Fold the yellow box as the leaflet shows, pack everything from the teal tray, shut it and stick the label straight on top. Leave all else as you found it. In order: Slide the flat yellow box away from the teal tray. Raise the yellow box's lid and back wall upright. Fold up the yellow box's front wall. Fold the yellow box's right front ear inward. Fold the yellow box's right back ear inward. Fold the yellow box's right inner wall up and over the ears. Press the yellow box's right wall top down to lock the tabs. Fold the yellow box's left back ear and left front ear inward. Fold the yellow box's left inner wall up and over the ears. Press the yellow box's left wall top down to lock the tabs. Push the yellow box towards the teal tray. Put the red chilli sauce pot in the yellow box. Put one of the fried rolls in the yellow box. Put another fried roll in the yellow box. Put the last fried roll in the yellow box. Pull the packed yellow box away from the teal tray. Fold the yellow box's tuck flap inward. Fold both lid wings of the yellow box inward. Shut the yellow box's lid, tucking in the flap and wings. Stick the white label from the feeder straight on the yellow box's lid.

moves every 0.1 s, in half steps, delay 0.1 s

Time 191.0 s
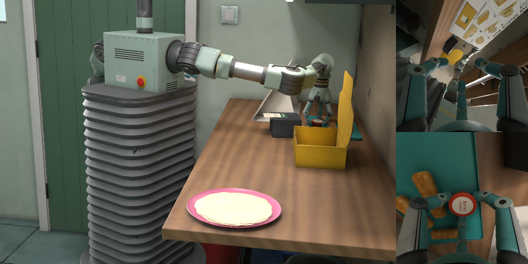C516 R627637753500600500438500579045t500469646i527516646m474515646e584584697 L494608823586514451551465579058t500537646i532481646m468481647e380629844

hold
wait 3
R496494499
hold
hold
Ri495495499
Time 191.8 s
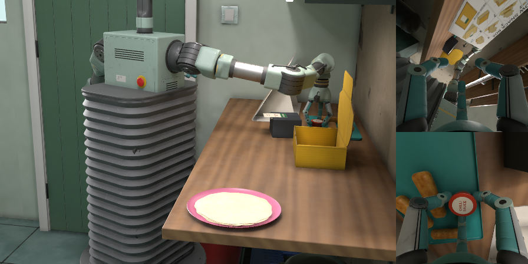C516 R627637753500600500438500579045t500470646i527516646m473515646e584584697 L494608823586514451551465579058t500537646i532481646m468481647e380629844

hold
hold
R497476499
R497452499
R497416499
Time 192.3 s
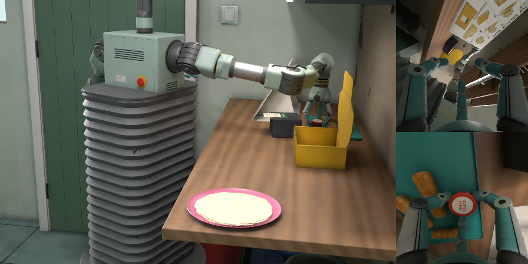C516 R627636753500600500438500579045t500469646i527515647m474515646e584584697 L494608823586514451551465579058t500537646i532481646m468481647e380629844

R494392494
R484386472500498500500
R470398441500496500500
R454430408500494500500
R444460384500492500500
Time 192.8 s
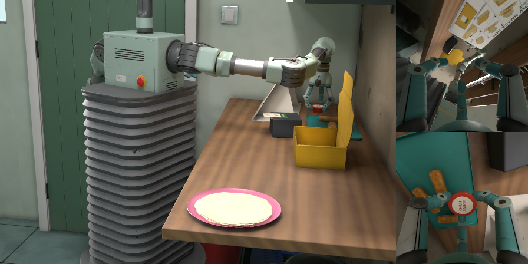C516 R625619750500600500438500578045t500469646i527515647m474515646e584576694 L494608823586514451551465579058t500537646i532481646m468481647e380629844

R437482372500490500500
R437492365500490500500i494496498m504496499
R439494365500490500500
R442496361500490500500
R448496359500490500500
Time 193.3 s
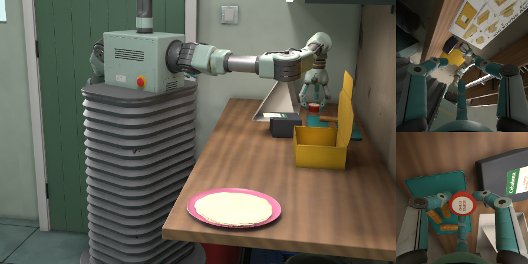C516 R615614726501600500433500574045t500469646i527515646m473515646e574566669 L494608823586514451551464579058t500537646i532481646m468481647e380629844

R455496357501492502500
R463496356501492502500e408452414
R472496355501492502500e412460427
R477496353500492500500e413470434
R483496351500492500500e418472444
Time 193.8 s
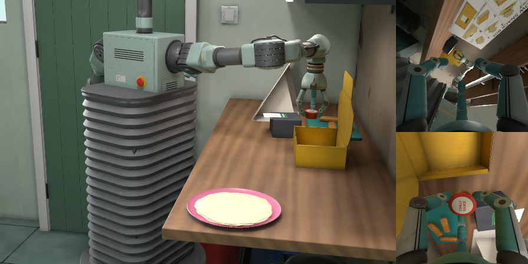C516 R607614699500600500429500570045t500469646i527515646m473515646e556554650 L494608823586514451551464579058t500537646i532481646m468481647e380629844

R483496351500492500500e423478451
R485496350498492501500
R486496352498492501500
R486498352497492499500
R484504355
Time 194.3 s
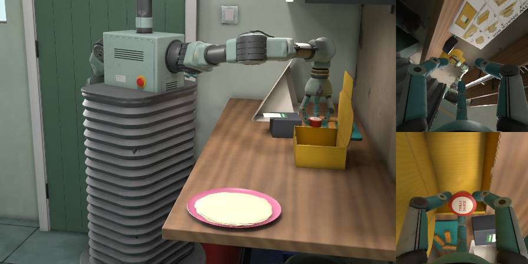C516 R604614670500600500425500566045t500469646i527515646m473515646e541550640 L494607823586514451551464579058t500537646i532481646m468481647e380629844

R484514361499494498500
R487544392e474526482
R491574427500496500500i495495498m504497499
R495594463
R497596484
